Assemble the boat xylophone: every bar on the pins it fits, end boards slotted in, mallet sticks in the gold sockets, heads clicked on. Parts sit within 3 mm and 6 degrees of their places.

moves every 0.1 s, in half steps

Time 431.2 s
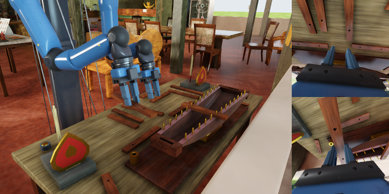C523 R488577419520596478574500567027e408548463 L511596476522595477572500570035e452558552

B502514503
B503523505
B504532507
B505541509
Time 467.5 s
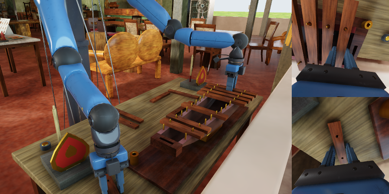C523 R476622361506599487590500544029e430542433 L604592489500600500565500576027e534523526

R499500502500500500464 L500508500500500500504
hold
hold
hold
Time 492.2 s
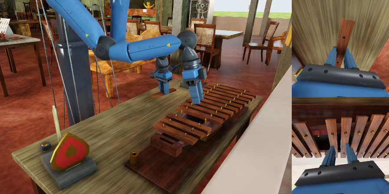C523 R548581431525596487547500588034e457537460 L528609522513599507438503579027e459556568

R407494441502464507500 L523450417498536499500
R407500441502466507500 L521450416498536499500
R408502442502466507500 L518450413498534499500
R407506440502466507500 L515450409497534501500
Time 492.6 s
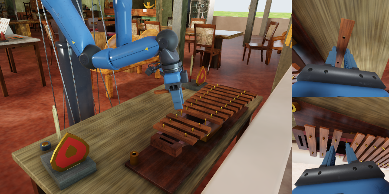C523 R528580418523597495522500598034e445544455 L532598503515599502462504592027e470558559

R406510437502466507500 L511450408499534502500
R406514437501466509500 L509450407502534501500
R408516438501466509500 L507452407502532501500
R410516438499468508500 L505458406502532501500
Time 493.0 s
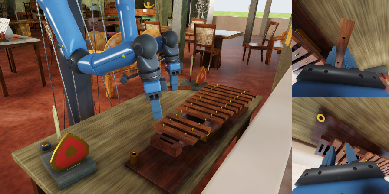C523 R507583404518598501495499600034e435547450 L535587482514599499487503599027e482556544

R410516438496468509500 L504462403502532501500
R410512438496468509500 L504468403500532500500
R408506438496470509500 L505472401501534498500
R407502441495470509500 L507480400503534499500
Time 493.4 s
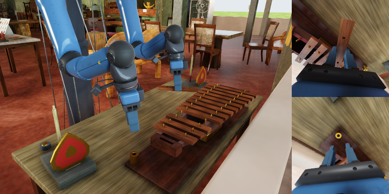C523 R487585391512599503472500596034e429548446 L536580461514599497512501599027e489550527

R410500445495470507500 L507486400503534499500
R419500453498474506500 L511492404501536498500
R433500462498478506500 L514496407499536497500
R450502473499484504500 L517502410498534499500
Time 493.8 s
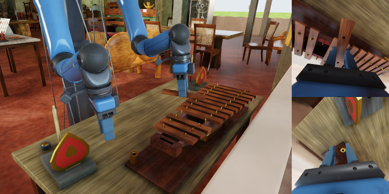C523 R469585380507600503453501588034e423549443 L538578439514599496539499592027e495540511

R468502484500490504500 L520508413498534499500
R484502492501494503500 L521510422498532499500
L519512432497528501500
L516512451496522500500
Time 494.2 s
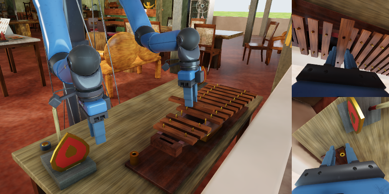C523 R465586377506600504448500585034e422549442 L542580421512599492560499580027e500527498

L512514468496514499500
L506516485498506499500
L501512496
L500508500
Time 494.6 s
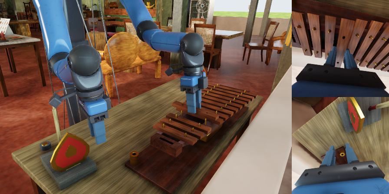C523 R465586378506600504448500586034e422549442 L544584417511599490565500576027e502523494

hold
hold
hold
L499510502
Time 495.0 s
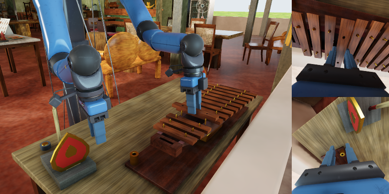C523 R465586378506600504448500586034e422549442 L544584417511599490565500576027e502523494

L499522502
L499526502
L500526500
L500524500
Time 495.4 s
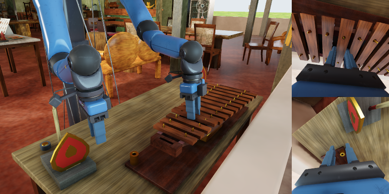C523 R465586378506600504448500586034e422549442 L544590417511599490565500576027e502523494

L500520500500500500510
L499510502500500500504
hold
hold
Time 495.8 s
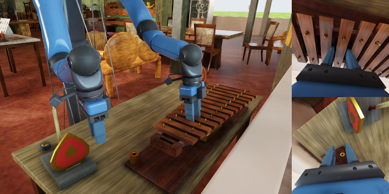C523 R465586378506600504448500586034e422549442 L543592417511599490565500576031e502522494

L500500500
hold
hold
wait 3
R500496500 L500496500
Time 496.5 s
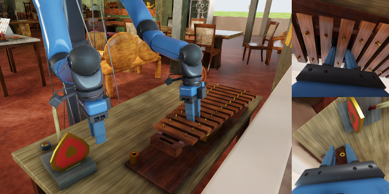C523 R465586378506600504448500586034e422549442 L543592417511599490565500576031e502522494

R500484500e499484502 L500484500e500486500
R500466500e499468502 L499468502e500468500
R499454502e500458500 L499454502e499460502
R499446502e503458499 L499446502e499462502
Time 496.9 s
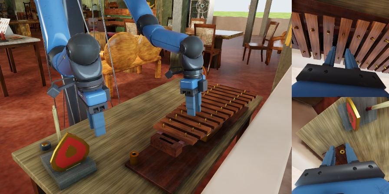C523 R465578378506600504448500586034e422543441 L543584417511599490565500576031e502516494

R499452502e500460500 L500452500e500462500
R500462500e499462502 L500462500e500460500
R500464500e499462502 L500462500e500460500
R500462500e499460502 L500460500e500460500
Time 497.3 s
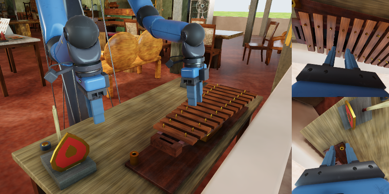C523 R465570378506600504448500586034e422534441 L544576417511599490565500576031e502508494

R500462500e499460502 L500462500e500460500
R500468500e499462502 L500470500e501458498
R499482502e499474504 L499482502e501470498
hold
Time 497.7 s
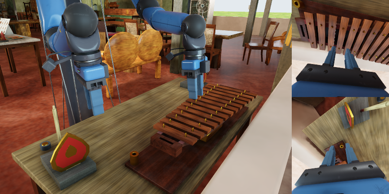C523 R465563378506600504448500586034e422526442 L543569417511599490565500576031e502499494

hold
R501500498
hold
L500498500500500500503
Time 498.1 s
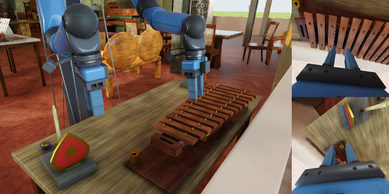C523 R465564378506600504448500586034e422526442 L544570417511599490565500576031e502500494

R484506503497498501500 L504500518500496500500
R464518506497494503500 L513502545500488500500
R443532511496488505500 L523504575500480500500
R427540513496482505500 L531502595500474500500
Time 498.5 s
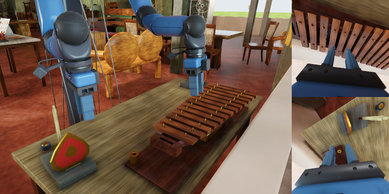C523 R456569379503600502443500582034e418528445 L547570429512599492556500583034e501508502

R427542513496480505500 L532504604500470500500
R436540512497482503500 L531506606500470500500
R450534509499486504500 L533506606500470500500
R466526504499492502500 L535506605500470500500
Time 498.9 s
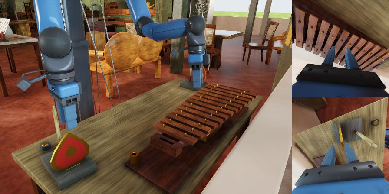C523 R443577381500600500433500574034e412532453 L554571452514599494536501593034e499520518

R482520502499496502500 L534506603503470499500
R493516502 L533506604503470499500
R500510500 L533506606502470501500
L533506606500472500500
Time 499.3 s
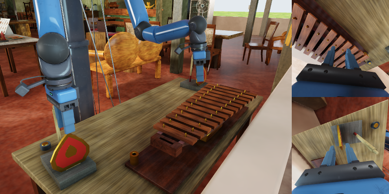C523 R442580381500600500432500573034e411532454 L562573475515599498514500599034e497526531

L532506604500472500500
L532504604502470501500
L532504604502470501500
L532504604502470501500
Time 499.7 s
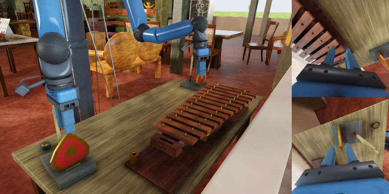C523 R442580381500600500432500574034e411532454 L569574498514599501491500600034e495530541

L532504604503470499500
L532504604501472498500
L532506604500472500500
L532504604500470500500
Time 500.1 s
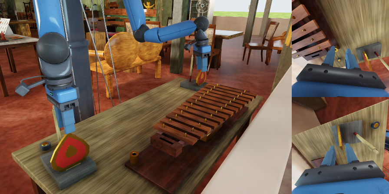C523 R442580381500600500432500574034e411532454 L576575521514599504469501595034e495531548

L532504604503470499500
L532504604503470499500
L532504604500472500500
L532504604500472500500
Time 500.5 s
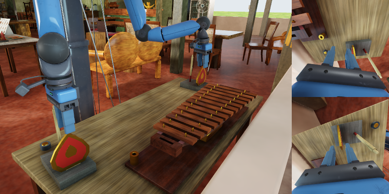C523 R442580381500600500432500574034e411532454 L583576544513599507449501586034e497531553

L532504604502470501500
L532502602503470499500
L528504596501474498500
L526504589500476500500
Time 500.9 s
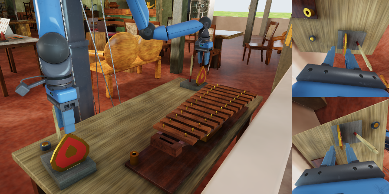C523 R442580381500600500432500574034e411532454 L589577566511599509432500573034e503529559

L520506572502480501500
L517506551503484499500
L508510529
L503512510
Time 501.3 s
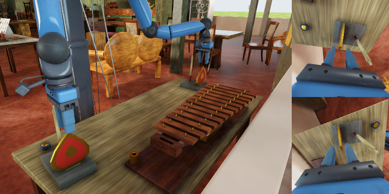C523 R442580381500600500432500574034e411532454 L592579576510599511425500566034e507527562

L499510502500500500500
hold
hold
R499524502 L498516499
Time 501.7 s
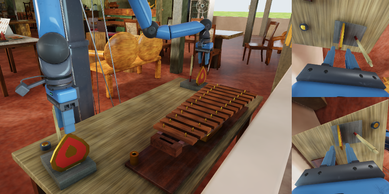C523 R442581381500600500432500574034e411532454 L592580576510599511425500566034e507527562

R497548503 L499536497
R497560501 L499548497
R500562500 L500550500
R500550500 L500548500
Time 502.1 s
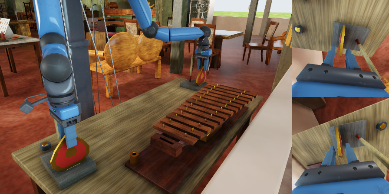C523 R441593381500600500432500574034e411532455 L592590576510599511425500566034e507527562

R500532500498500499466 L500544500
R500516500 L500534500
L500522500
hold
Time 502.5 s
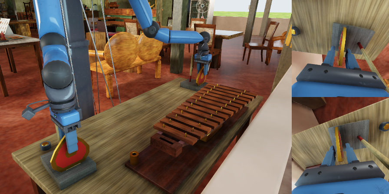C523 R441597382500600500432500574034e410532455 L592598576510599511425500566034e508527562

L500502500
L500500500500498500466
hold
hold
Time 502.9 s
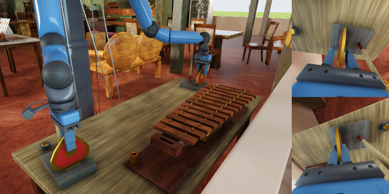C523 R441597381500600500432500574012e410532455 L592598576510599511425500566034e508527562

hold
hold
hold
hold
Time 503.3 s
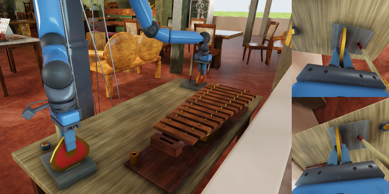C523 R441597381500600500432500574012e410532455 L592598576510599511425500566012e508527562

hold
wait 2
R500486500 L499486502
R500472500 L499472502
R500460500 L500462500
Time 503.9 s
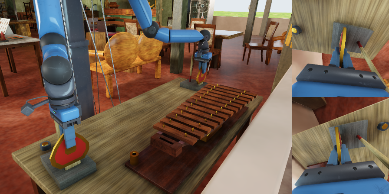C523 R441594381500600499432500574012e410532455 L592595576510599511424500566012e507527562

R502454501 L500458496500504500500
R515444501502512501500 L506462479500514500500
R531436503502526501500 L515470461499524502500
R546436502500532500500 L522474448499532502500
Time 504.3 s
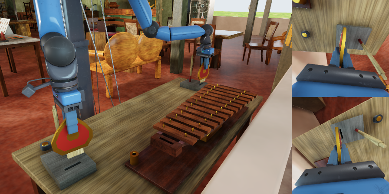C523 R446581382500600500442500582012e412532454 L594586570511599510434500575012e508527561

R554446503501536498500 L521478444499536502500
R559456503501538498500 L522478442497536501500
R561466504500538500500 L520476441498536499500
R565474503500538500500 L517476442500538500500
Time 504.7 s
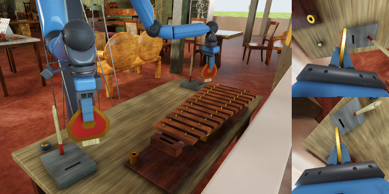C523 R459572383500600500468500595012e417530450 L599582557512599506457500590012e511525557

R567482504501536498500 L518476441500538500500
R570488503501536498500 L516476440500536500500
R574490502500538500500 L515476437500536500500
R573492504500538500500 L516474435498536499500
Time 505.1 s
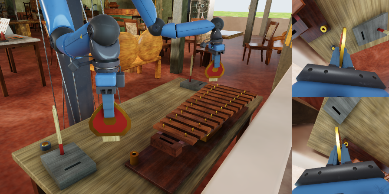C523 R475569383500600500496500600012e425527445 L603576543513599502485500599012e515523553

R571492503501538498500 L514474435498536499500
R571492503501538498500 L512472434499536497500
R571492503500536500500 L509472431499536497500
R571490503500536500500 L510472429499536497500
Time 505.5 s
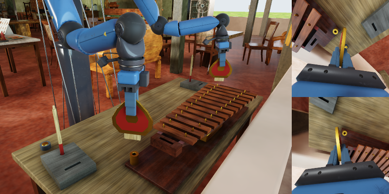C523 R489568384500600500521500598012e435522441 L605571530515599498509500600012e519521548

R570488503500538500500 L512474428501536498500
R570484503499538497500 L514478428501536498500
R567484504499536497500 L515478431498536499500
R563484504500534500500 L515480433498536499500
